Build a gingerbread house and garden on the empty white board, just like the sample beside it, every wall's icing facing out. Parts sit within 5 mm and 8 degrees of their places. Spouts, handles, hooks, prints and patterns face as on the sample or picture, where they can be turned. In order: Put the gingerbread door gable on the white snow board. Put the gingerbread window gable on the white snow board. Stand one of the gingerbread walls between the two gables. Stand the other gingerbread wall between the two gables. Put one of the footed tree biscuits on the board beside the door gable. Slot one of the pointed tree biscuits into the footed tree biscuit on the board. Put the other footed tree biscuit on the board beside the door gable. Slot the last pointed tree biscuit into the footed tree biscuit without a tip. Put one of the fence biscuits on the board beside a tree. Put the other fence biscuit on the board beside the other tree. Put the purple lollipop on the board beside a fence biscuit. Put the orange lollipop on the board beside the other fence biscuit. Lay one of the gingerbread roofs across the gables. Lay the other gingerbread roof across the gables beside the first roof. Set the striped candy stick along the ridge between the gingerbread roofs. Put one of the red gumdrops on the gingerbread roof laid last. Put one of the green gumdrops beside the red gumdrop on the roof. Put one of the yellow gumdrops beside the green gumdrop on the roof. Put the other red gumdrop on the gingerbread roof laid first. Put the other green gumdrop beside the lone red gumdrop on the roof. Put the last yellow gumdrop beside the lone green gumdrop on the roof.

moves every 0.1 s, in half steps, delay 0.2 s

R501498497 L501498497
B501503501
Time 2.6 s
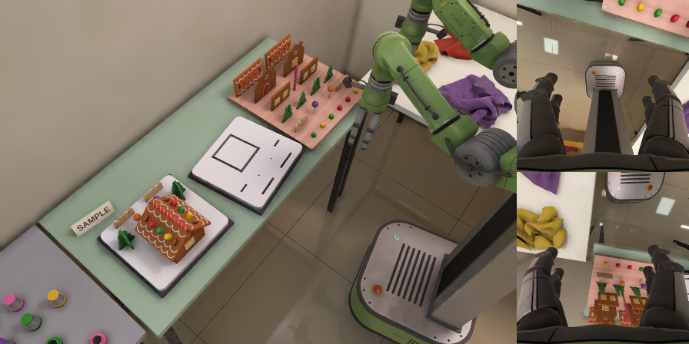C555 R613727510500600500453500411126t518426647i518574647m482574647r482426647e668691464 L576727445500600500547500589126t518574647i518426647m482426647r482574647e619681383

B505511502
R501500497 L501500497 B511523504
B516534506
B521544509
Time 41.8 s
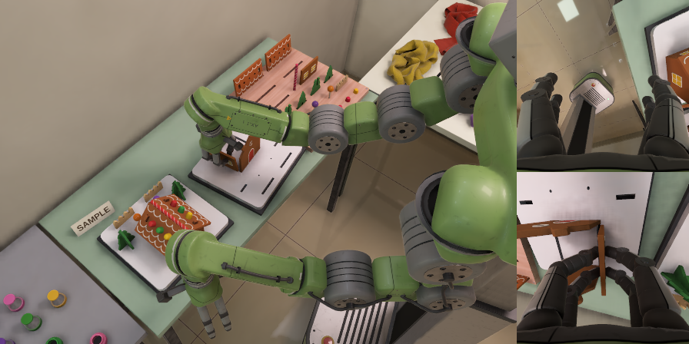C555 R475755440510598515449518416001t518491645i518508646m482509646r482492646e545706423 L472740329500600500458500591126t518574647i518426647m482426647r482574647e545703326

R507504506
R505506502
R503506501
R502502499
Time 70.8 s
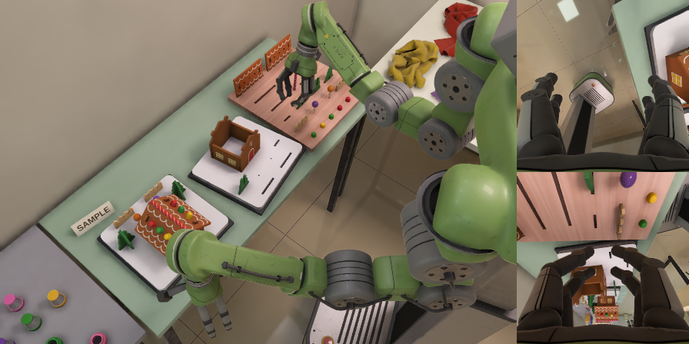C555 R529745490478594473577500436024t518480647i518520647m482520647r482480647e587709446 L472740330500600500458500591126t518574647i518426647m482426647r482574647e545703326

R527522545
R515518524503500501500
R505514509
hold
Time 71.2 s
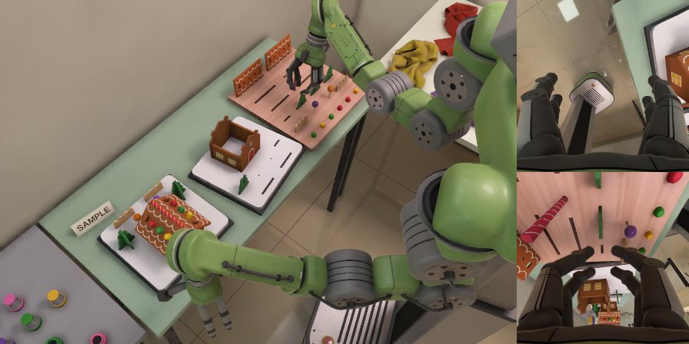C555 R536750504478594473577499436024t518480647i518520647m482520647r482480647e588708455 L472740330500600500458500591126t518574647i518426647m482426647r482574647e545703326

R501502497
Re502452495
hold
Re500450496
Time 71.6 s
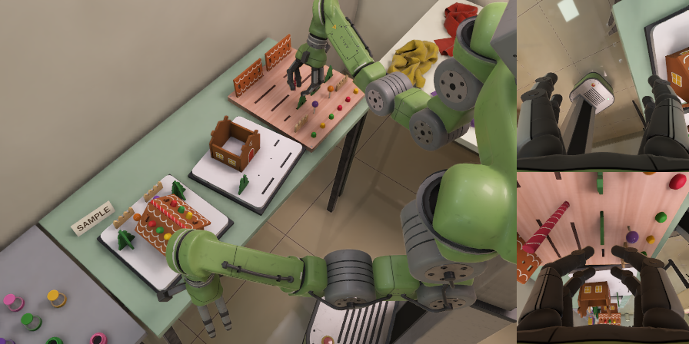C555 R537752504478594474577500436024t518480647i518520647m482520647r482480647e589709456 L472740330500600500458500591126t518574647i518426647m482426647r482574647e545703326

Re500450496
Re500450496
R501498497e500450496
Re500450496
Re500450496
Re500450496
Re500450496
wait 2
R499512496t500503500i500496500m500497500r500503500
R499526496499500498500t500505500i500494500m500495500r500505500
R501530497t500505500m500495500r500505500
R502522499t500505500i500494500m500495500r500505500
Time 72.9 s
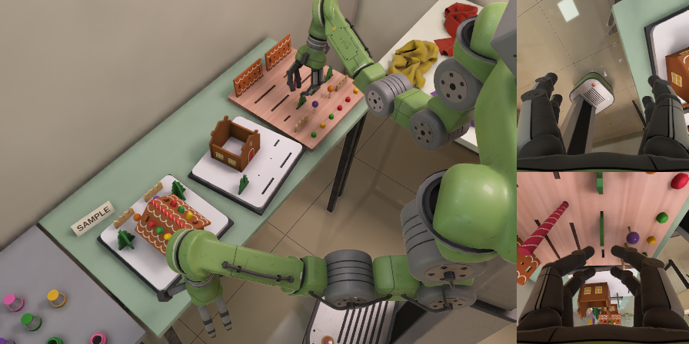C555 R536754504478594474577500436021t518482647i518519647m482519647r482481647e589710455 L472740330500600500458500591126t518574647i518426647m482426647r482574647e545703326

R501512497t500505500i500494500m500495500r500505500
Rt500505500i500494500m500495500r500505500
Rt500505500i500494500m500495500r500505500
Rt500505500i500494500m500495500r500506500
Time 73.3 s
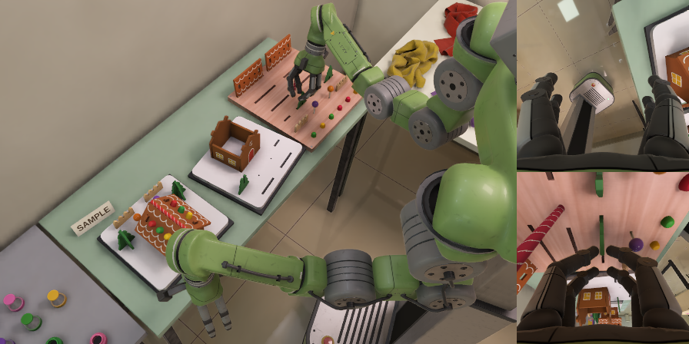C555 R536758504479594473577499436008t518488647i518512647m482513647r482487647e589712455 L472740330500600500458500591126t518574647i518426647m482426647r482574647e545703326

Rt500500499i500499499m500495500r500506500
Ri500499499m500495500r500506500
Rt500506497i500490496m500494497r500506497
Rt500512496i500483493m500487493r500512493
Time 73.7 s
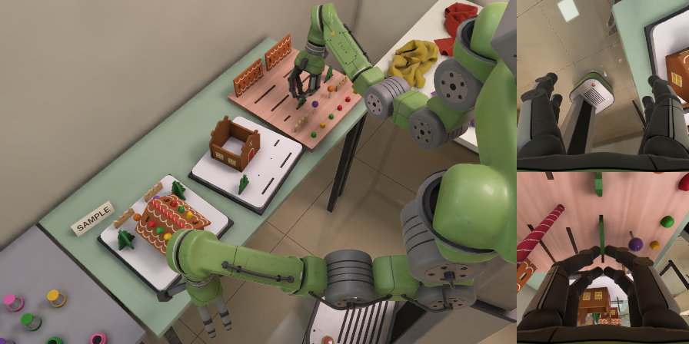C555 R536758504479594474577499436004t518490647i518510648m482508647r482493647e589712455 L472740330500600500458500591126t518574647i518426647m482426647r482574647e545703326

R502498499t500516493i500478489m500481489r500518489
hold
Rm500483491
Ri500478489
hold
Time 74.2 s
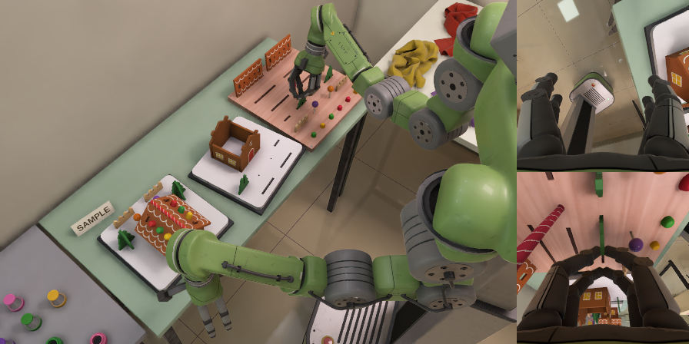C555 R536758504479594474577499436000t518492646i518508647m482505646r482495646e589712455 L472740330500600500458500591126t518574647i518426647m482426647r482574647e545703326

hold
R501494497
R501490497
R502484499
R502478499
R502472499
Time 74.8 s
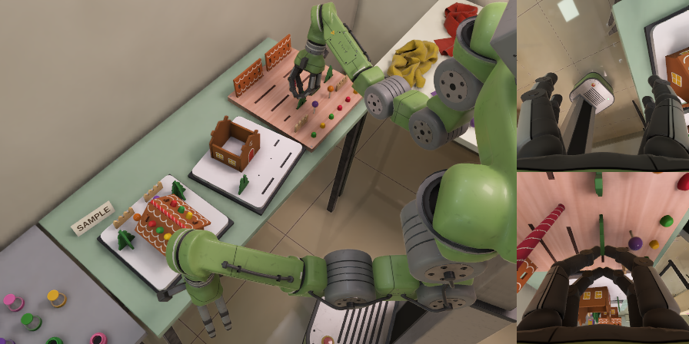C555 R536757504479594474577499436000t518492646i518508647m482505646r482495645e589712455 L472740330500600500458500591126t518574647i518426647m482426647r482574647e545703326

R500468496
R495466487500502500500
R487468471500504500500
R474474448502508499500e496498465
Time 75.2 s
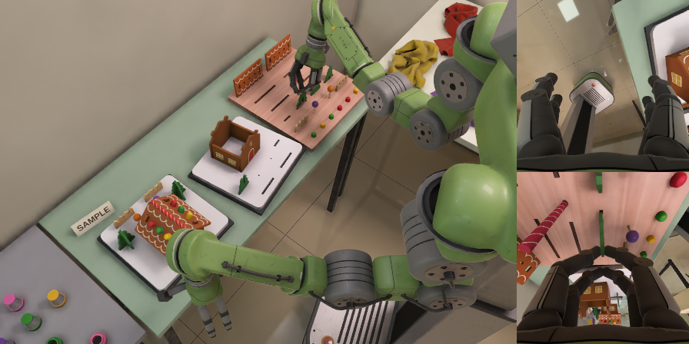C555 R536751504478594474577500436000t518492646i518508647m482505646r482495645e588709455 L472740330500600500458500591126t518574647i518426647m482426647r482574647e545703326

R462476427504514499500e497508452
R450478405506520498500e499514439
R443480391508524497500e499522432
R441480385508532497500e503524433
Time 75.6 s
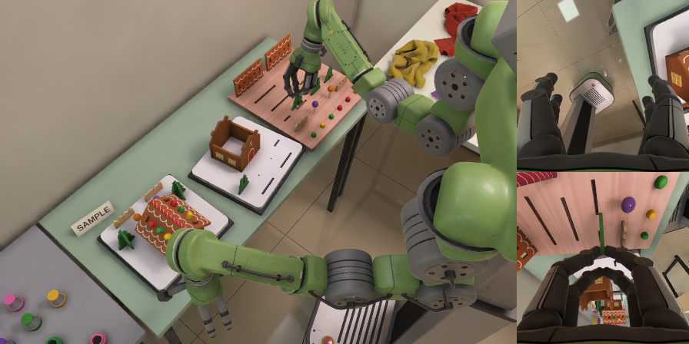C555 R530746492477595477571500430000t518492646i518508647m482505646r482495645e588709449 L472740330500600500458500591126t518574647i518426647m482426647r482574647e545703326

R442482383508542497500
R443482385511552500500
R441482385511558502500
R441484385513560506500
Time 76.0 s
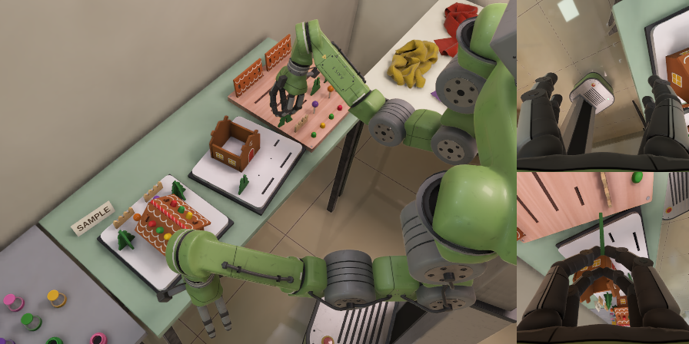C555 R518742469475596490552504414000t518492646i518508647m482505646r482495645e589714435 L472740329500600500458500591126t518574647i518426647m482426647r482574647e545703326

R441482387512560508500
R444482388511562513500
R445480392510562516500
R450476399509560520500
